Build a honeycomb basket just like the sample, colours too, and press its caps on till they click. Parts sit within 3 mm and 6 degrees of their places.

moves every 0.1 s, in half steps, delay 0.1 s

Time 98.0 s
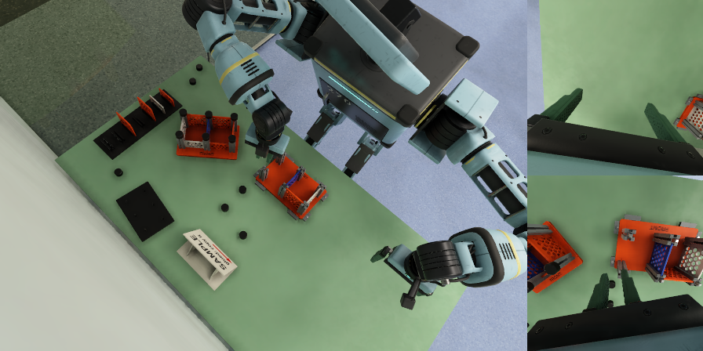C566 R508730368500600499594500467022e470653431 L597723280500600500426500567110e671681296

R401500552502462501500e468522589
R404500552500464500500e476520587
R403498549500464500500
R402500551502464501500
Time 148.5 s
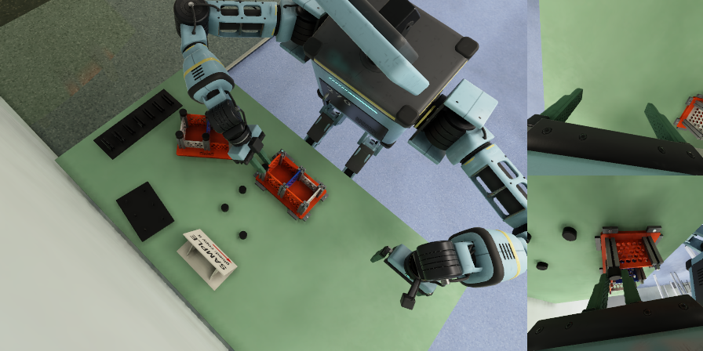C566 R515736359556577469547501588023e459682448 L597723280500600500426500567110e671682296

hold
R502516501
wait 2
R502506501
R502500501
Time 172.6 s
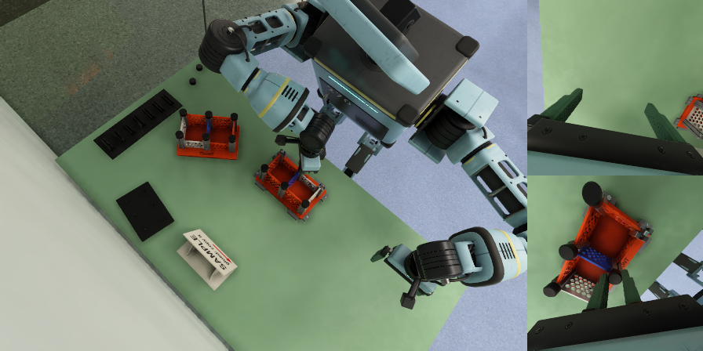C566 R544738360501600499497501600023e483660403 L597723280500600500426500567110e671681296

R500496500
hold
hold
R500496500502500501515
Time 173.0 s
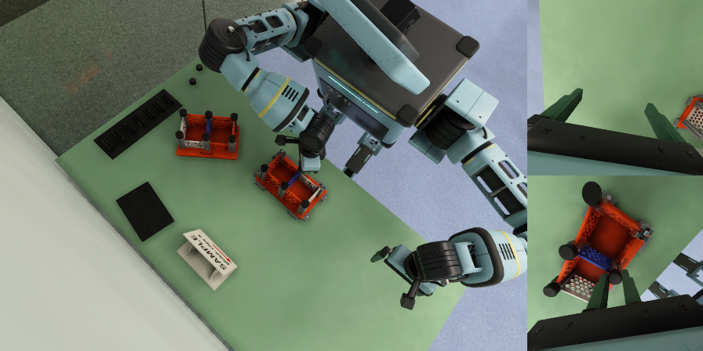C566 R544738360501600499497501600023e483660403 L597723280500600500426500567110e671681296

hold
hold
hold
R500492500
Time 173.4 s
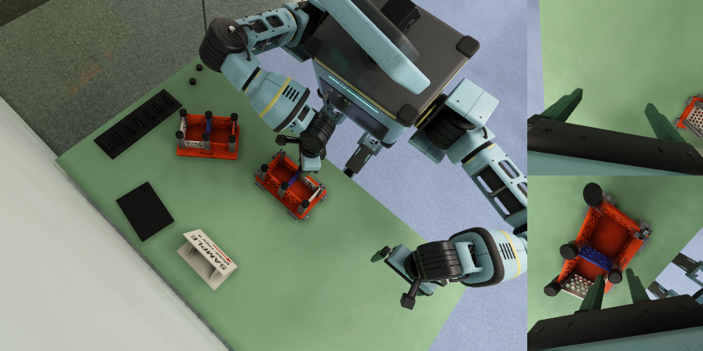C566 R544737360500600500497500600038e484660403 L597723280500600500426500567110e671681296

R500474500
R498462499
R498462499
R500472500
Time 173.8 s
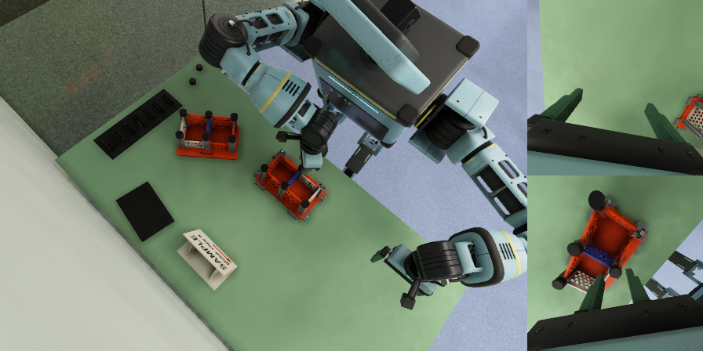C566 R543731360500600500497500600038e484657405 L597723280500600500426500567110e671681296

hold
hold
hold
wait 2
B496504497
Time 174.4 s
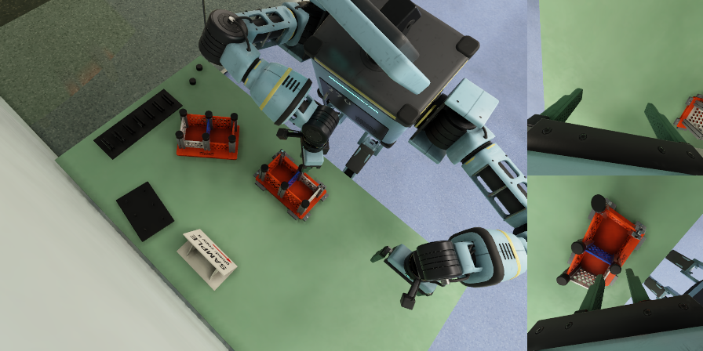C566 R543729360500600500497500600038e484656405 L597723280500600500426500567110e671681296

B490511492
R504498501 B482518486
B476524481
B472529478
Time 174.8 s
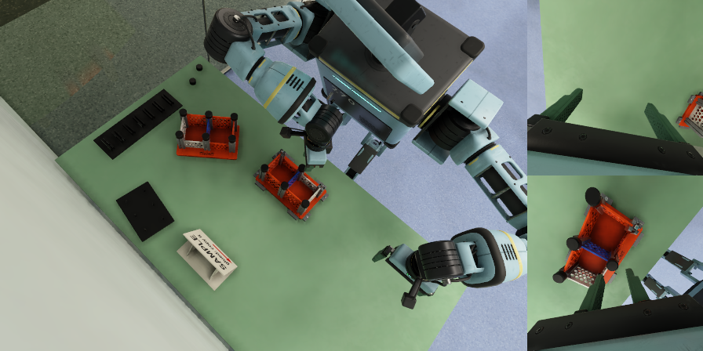C566 R549729362501600500500500600038e493656410 L600723280500600500428500570110e676681294

B470532476
B469533475
B470532475
B473529478
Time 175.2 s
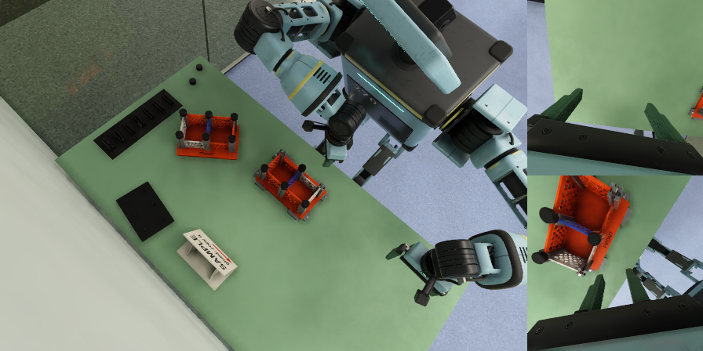C566 R564729366500600500507500600038e512656418 L609723281500600500434500575110e686681288

B478524482
B484517487
B491509492
hold
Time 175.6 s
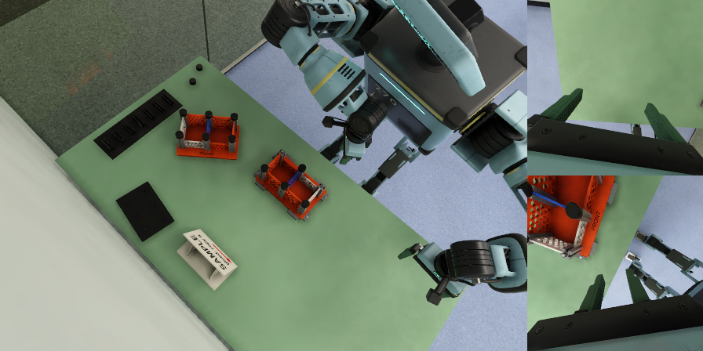C566 R574728368500600500512500599038e522656422 L615723281500600500437500578110e690681285

hold
hold
hold
hold
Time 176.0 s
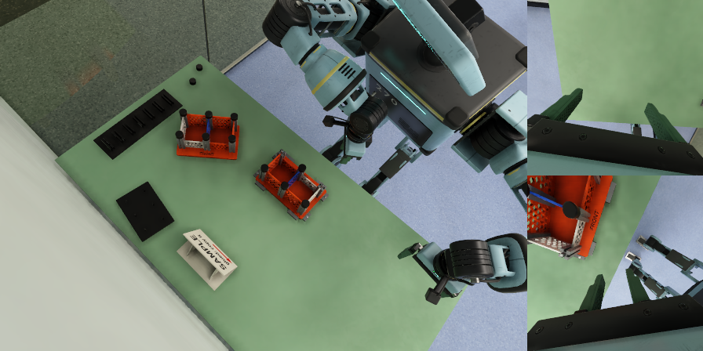C566 R574729369500600500512500599038e522656422 L614723281500600500438500578110e690681285

hold
hold
R480498515
R458498529
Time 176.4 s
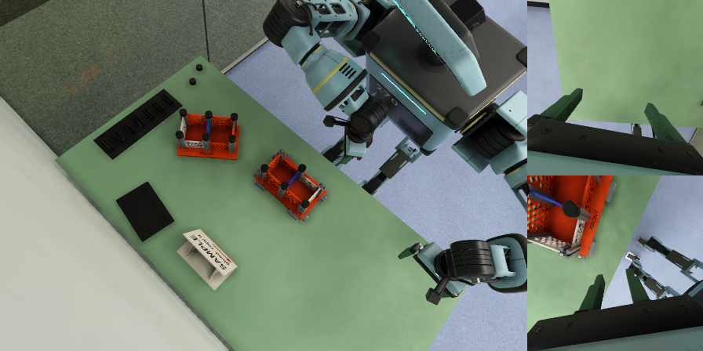C566 R574728369500600500512500599038e521656424 L614723281500600500438500578110e691681285

R434498545500502500500
R417498557
R410498563500502500500e462508604
R410500563e470508605
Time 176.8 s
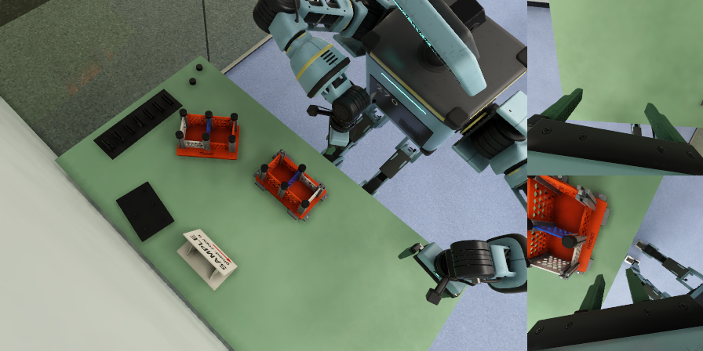C566 R558728379501600500513500599038e513658443 L614723281500600500438500578110e691681285

R410500563502502501500e477512604
R410500563502504501500
R408500562
R408498562
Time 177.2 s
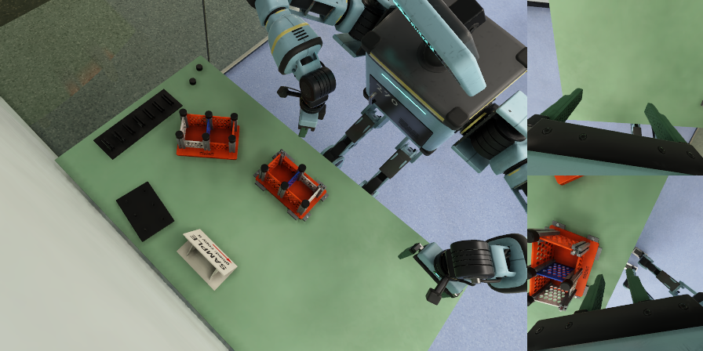C566 R539728393501600500515500599038e509662466 L614723281500600500438500578110e691681285

R410500563499502502500e504520592
R410500563501504503500e509518581
R408500562e512522576
R408502562502502501500e514522570
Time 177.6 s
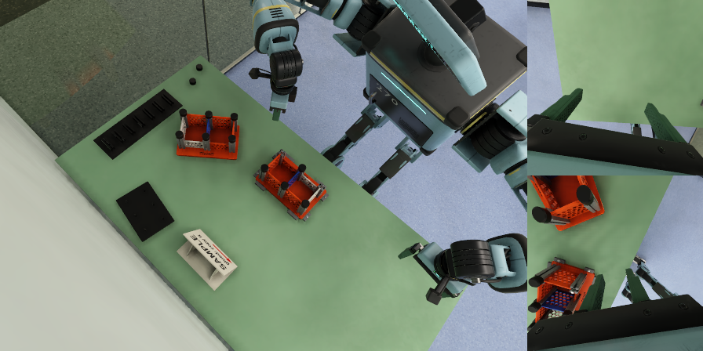C566 R521728405500600500517500599038e509666481 L614723281500600500438500578110e691681285

R410502563
R410502563500502500500
R410504563
R410506563501502503500
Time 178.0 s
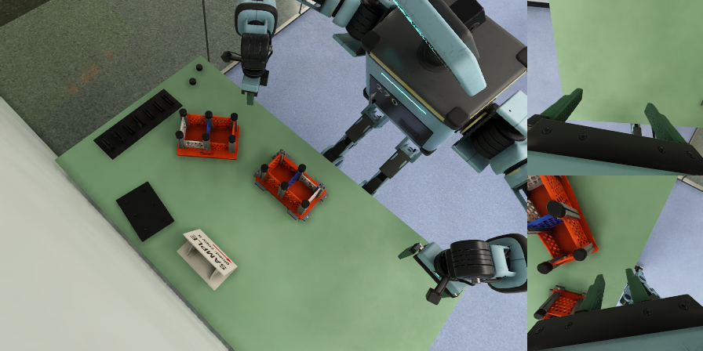C566 R501728419501600500518500598038e513671495 L614723281500600500438500578110e691681285

R410508563501504503500e513512530
R409510560e509508519
R409514560502502501500e504510511
R411520561502502501500e500512504
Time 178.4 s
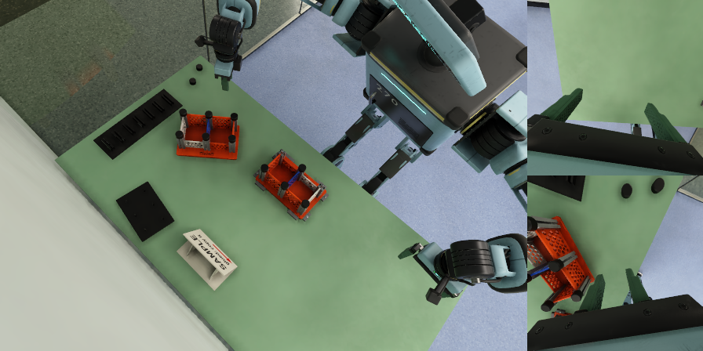C566 R479730435500600500520500598038e515676502 L614723281500600500438500578110e691681285

R414528560e498510499
R416536559499502502500e494508493
R423548553
R434558545501502503500
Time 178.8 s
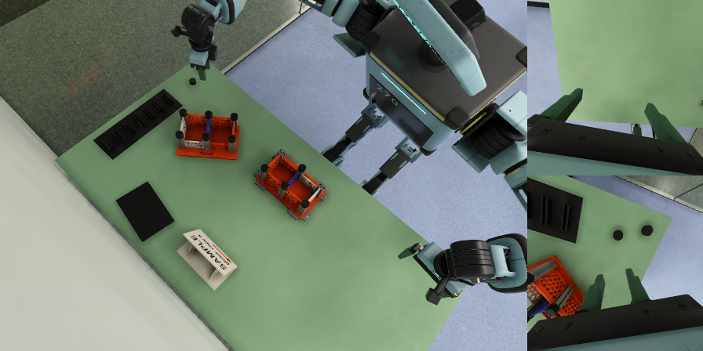C566 R460737448501600499521501598038e515678501 L614723281500600500438500578110e691681285

R456560529502502501500
R480548511
R493528501
R498510499
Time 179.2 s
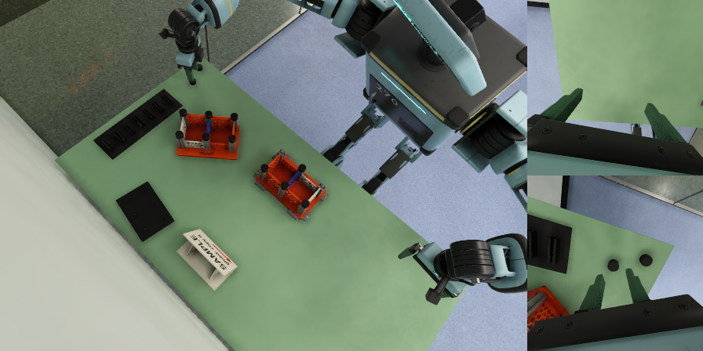C566 R452747454501600500522500597038e513681499 L614723281500600500438500578110e691681285

hold
hold
hold
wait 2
R498516499
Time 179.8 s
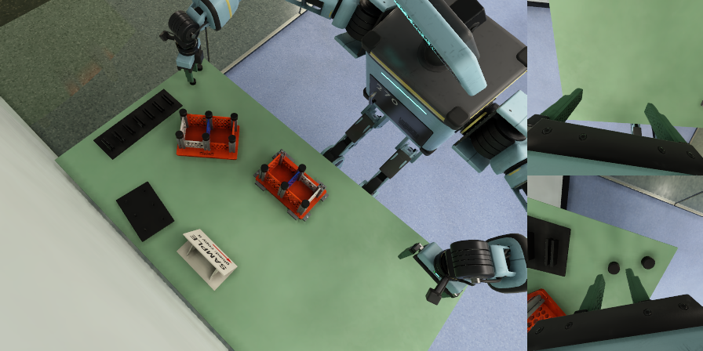C566 R452749454500600500522500598038e513681498 L614723281500600500438500578110e691681285

R495532498
R496538498
R498534499
R500520500
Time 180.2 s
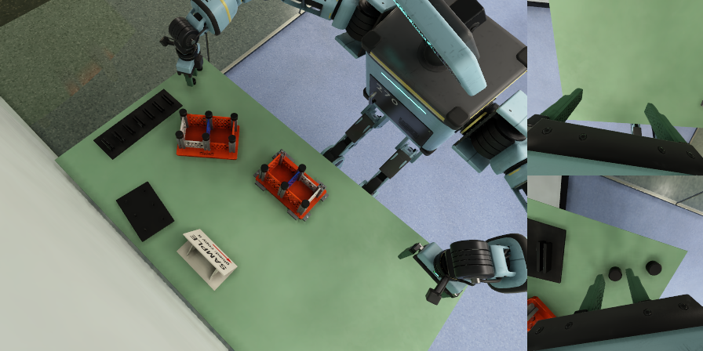C566 R451756453500600500522500597038e512683496 L614723281500600500438500578110e691681285

R500506500
hold
hold
R500500500500500500462
hold
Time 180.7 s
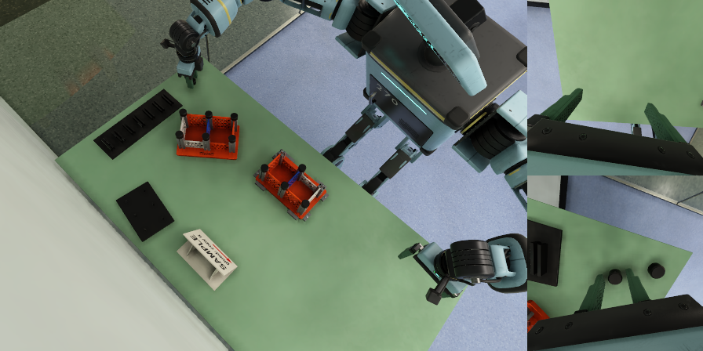C566 R451757453500600500522500597037e512684496 L614723281500600500438500578110e691681285

hold
hold
R501488498
R501470498
